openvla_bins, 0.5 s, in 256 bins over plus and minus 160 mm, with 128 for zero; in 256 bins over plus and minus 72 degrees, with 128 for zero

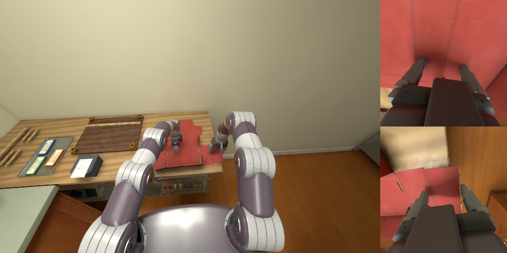R 178 165 953, -7 67 74, 99 -3 12, 82. L -98 144 985, -1 67 74, 10 74 -67, 90. Base. Camera 840, 0 -67 -74

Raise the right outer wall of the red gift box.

111 114 110 128 128 128 225 128 128 128 128 128 128 247 128 128 128
